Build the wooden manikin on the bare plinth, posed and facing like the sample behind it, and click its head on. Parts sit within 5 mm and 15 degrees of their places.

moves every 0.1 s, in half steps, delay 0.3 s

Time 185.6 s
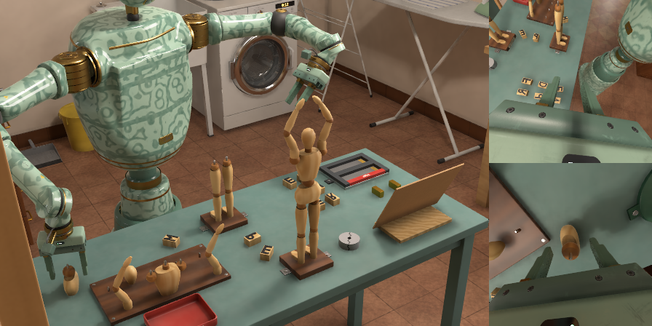C528 R380754569500600500401500484071e334657605 L534696700442571460446503584041e531654785

R500516500
hold
R498510501500500500460
R498510501501500502460
R498508501501500504460
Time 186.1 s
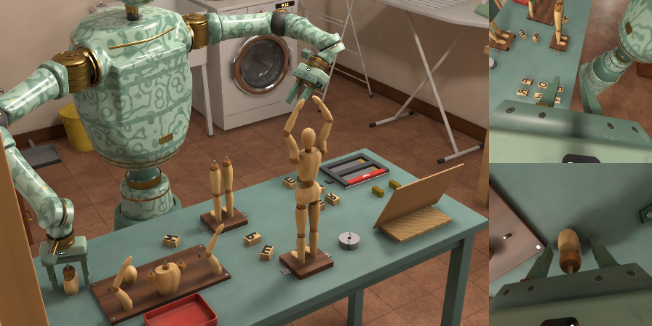C528 R380760569501600500401501484071e338659603 L534696701442571459446504584041e531654785

R500500500499500503483 L500498500
hold
R500498500500500500500
hold
hold
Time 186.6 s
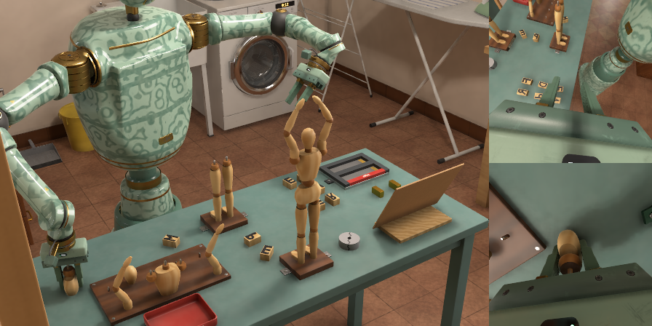C528 R380762569500600500401500484035e338659603 L534696700442571460446503584041e531654785

hold
hold
hold
R498498501
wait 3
R500486500
R500470500
R503454505
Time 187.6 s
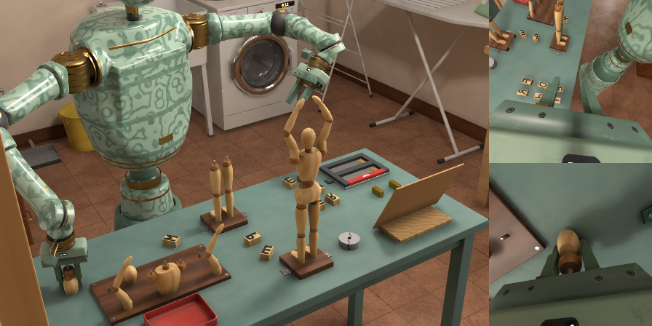C528 R380762569500600500401500484035e338659603 L534696700442571460446503584041e531654785

R512442514500504500500
R535440532500514500500
R558444551500524500500
R569450560502528499500
R572456562502528499500
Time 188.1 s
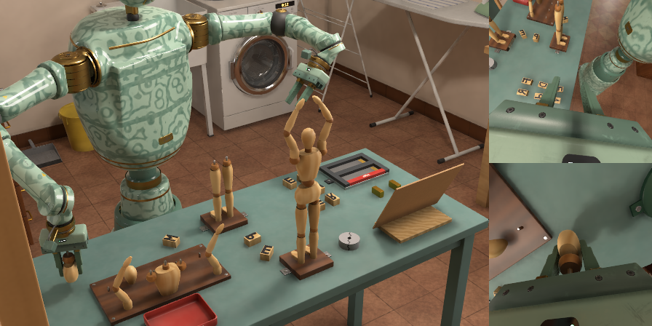C528 R382750571500600499401500486035e333657606 L534696700442571460446503584041e531654785

R572458562503528501500e534488480
R575458563502528499500e542482477
R575456563502528499500e545486477
R574456564502528499500
R574458564502528499500
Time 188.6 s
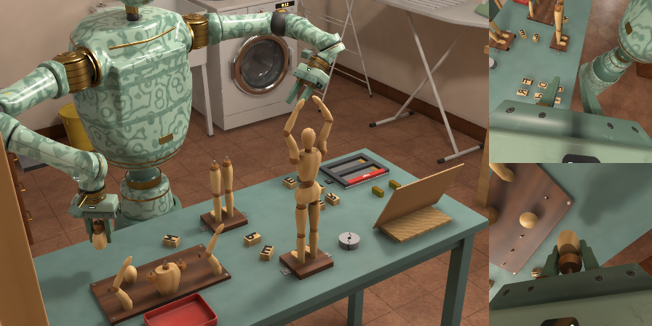C528 R402737587500600500401500513035e337654603 L534696700442571460446503584041e531654785

R574458564502528499500
R572456562500528500500
R572456562500528500500
R574456564502528499500
R572456565502526499500
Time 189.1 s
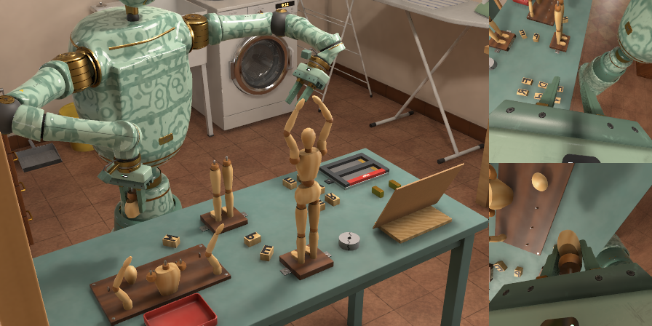C528 R423725605500600500408500539035e352651597 L534696700442571460446503584041e531654785

R574456564502526499500
R574456564502528499500
R572456562501528497500
R572456562501528497500
R571456563502528499500
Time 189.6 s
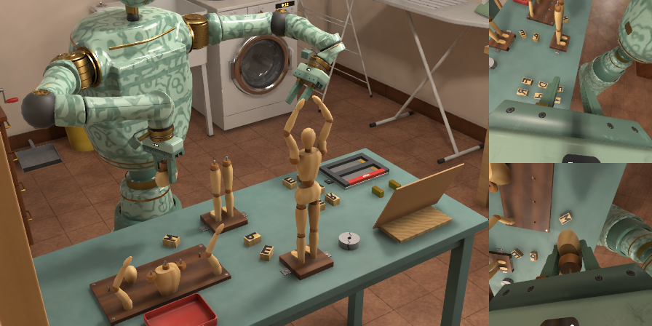C528 R443713622499600500421500562035e376647594 L534696700442571460446503584041e531654785

R571458563500528500500
R567460558500526500500
R561464553501522497500
R541474537501516497500
R524484522500510500500
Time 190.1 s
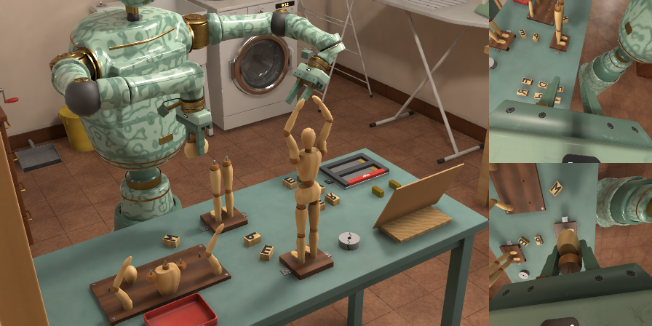C528 R462703637500600500439500579035e401642599 L534696700442571460446503584041e531654785

R511492509
hold
hold
hold
hold
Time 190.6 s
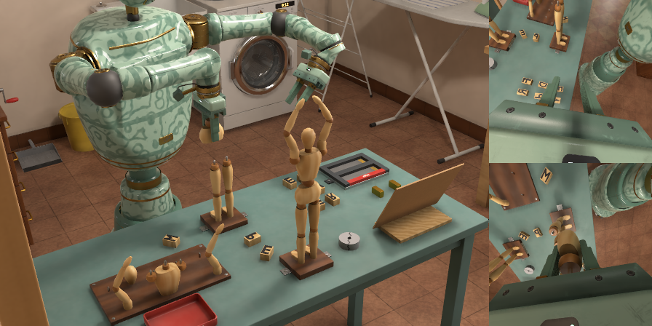C528 R473696646500600500451500587035e414639606 L534696700442571460446503584041e531654785

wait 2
R504506492
R511514481
R518522469
R522526464498498501500
R517526472
R511522483
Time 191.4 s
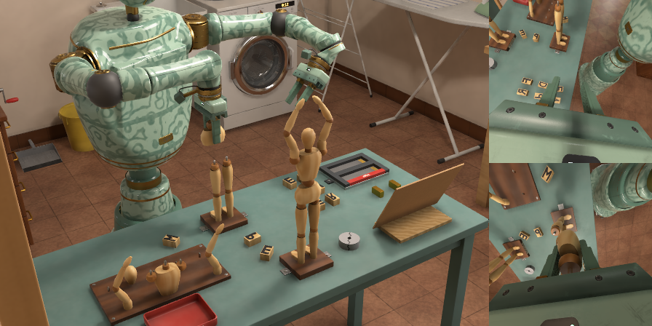C528 R474698644500600500450500587035e414640606 L534696700442571460446503584041e531655785

R504518492
R501518497
R498518501
R498518501
R498518501
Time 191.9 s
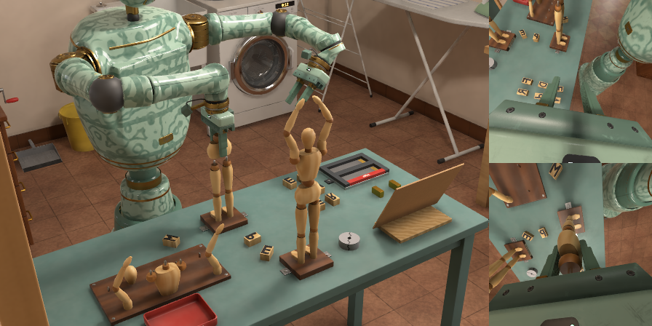C528 R478705637499600499449500586035e415644606 L534696700442571460446503584041e531655785

R500516500
R500510500
hold
hold
R498502501500500500520
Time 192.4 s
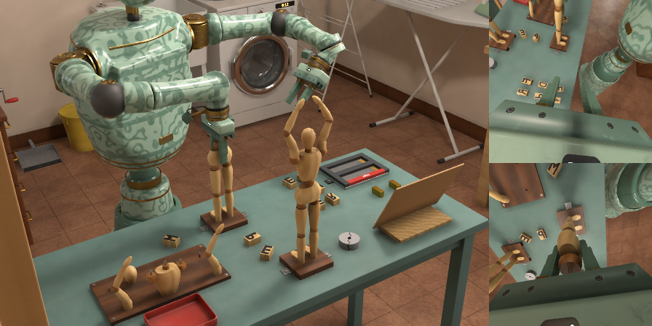C528 R478710637499600499450500586035e415647606 L534696700442571460446503584041e531655785

hold
hold
hold
R493494497
R484490491
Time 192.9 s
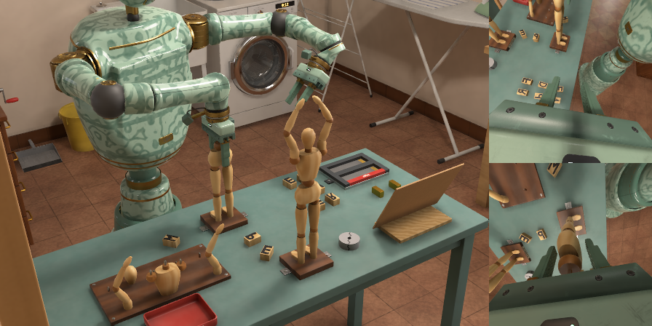C528 R478711637499600499450500586055e415647606 L534696700442571460446503584041e531655785

R468486478
R452482460
R446490440
R449504423
R457518413500500500503
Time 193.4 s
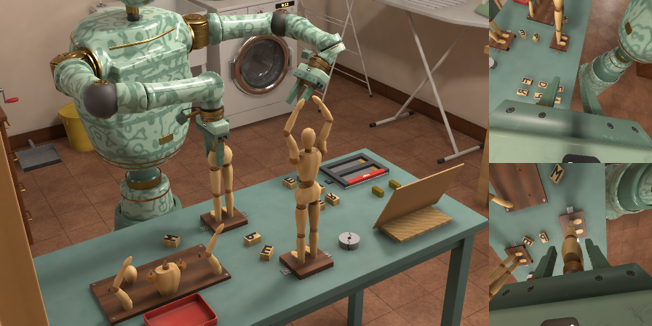C528 R473709634499600499449500586055e411646603 L534696700442571460446503584041e531655785

R465528411
R471534409
R471534409
R471532409500502500504
R471534409
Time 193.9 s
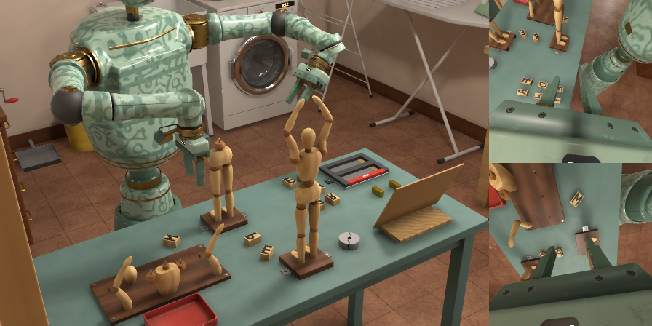C528 R461713612500600500449500586058e393646596 L534696700442571460446503584041e531655785

R471534409
R471532409
R471532409499502498503
R471534409
R471532413
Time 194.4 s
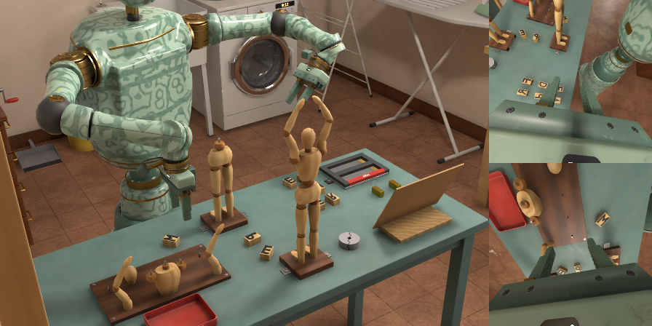C528 R453723586499600500450499587062e384651594 L534696700442571460446503584041e531655785

R476528420
R481522436
R488516460
R493508478
hold
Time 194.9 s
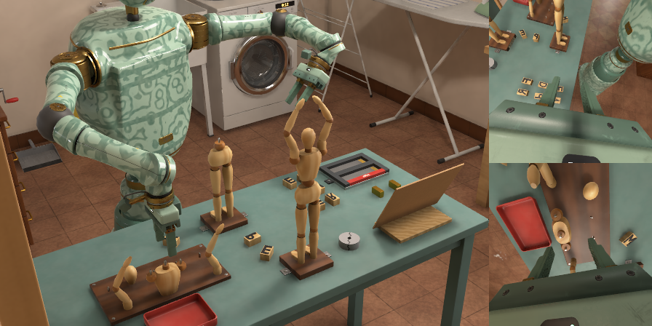C528 R445731562500600501451499587065e383656594 L534696700442571460446503584041e531655785

hold
hold
hold
R500498500
hold
